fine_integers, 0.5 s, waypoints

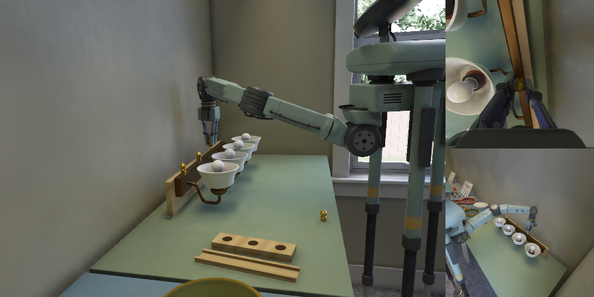R 735 -366 174, 0 0 -100, 91 -42 0, 18. Base. Camera 678 1121 454, 0 -98 -21, -100 1 -5
73547,-36619,17357,-26502,-16858,-7,1754,0,0,0

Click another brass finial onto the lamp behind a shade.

73547,-36619,15357,-26542,-16819,7,997,1,-17,0
